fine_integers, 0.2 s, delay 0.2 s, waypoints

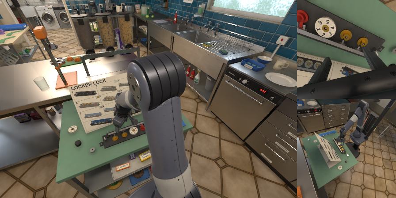R 483 70 94, 19 14 -97, -65 76 -1, 75. Base. Camera 17 118 693, 67 -31 -67, -42 -91 0
48330,7046,9384,-10200,27270,1025,7541,0,0,0

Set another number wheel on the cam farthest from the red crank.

51109,16423,10259,-12617,27177,571,7541,14,42,0
